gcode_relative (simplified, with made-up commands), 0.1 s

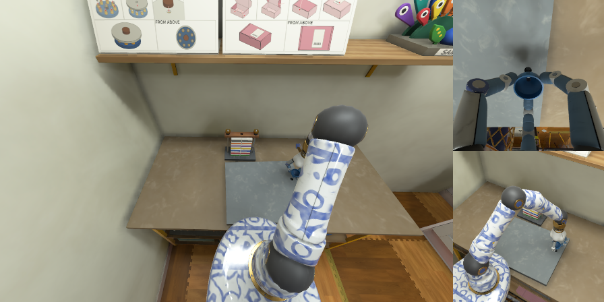R 471 -214 89, 0 -1 -100, -46 -89 0, 42, tips 0 -29 146, 25 14 146, -26 15 146. Base. Camera 18 152 776, 66 1 -75, 1 -100 0

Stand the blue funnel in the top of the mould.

G91 G1 X0.4 Y-0.1 Z1.2 A0.0 B0.0 C0.0 S27.6
